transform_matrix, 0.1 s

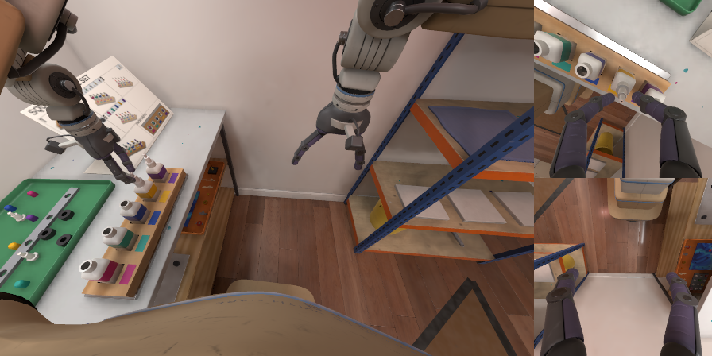R 398 -99 1067, 0 0 -100, 0 100 0, 126, tips 0 -74 146, 0 74 147. L 364 416 997, -1 -2 -100, 84 55 -3, 24, tips 0 21 146, 0 -20 146. Base. Camera 96 10 1377, 61 7 -79, 11 -99 0
right matrix: -1.000 0.000 -0.002 0.398 0.000 1.000 -0.003 -0.099 0.002 -0.003 -1.000 1.067; gripper: 0.126; thumb: 0.000 -0.074 0.146; index: 0.000 0.074 0.147
left matrix: -0.549 0.836 -0.014 0.364 0.836 0.549 -0.025 0.416 -0.013 -0.025 -1.000 0.997; gripper: 0.024; thumb: 0.000 0.021 0.146; index: 0.000 -0.020 0.146
base: 0.000 0.000 0.000

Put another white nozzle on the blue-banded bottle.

right matrix: -1.000 0.000 -0.001 0.397 0.000 1.000 -0.001 -0.100 0.001 -0.001 -1.000 1.067
left matrix: -0.549 0.836 -0.016 0.344 0.836 0.549 -0.026 0.439 -0.013 -0.027 -1.000 1.012; gripper: 0.027; thumb: 0.000 0.022 0.146; index: 0.000 -0.021 0.146
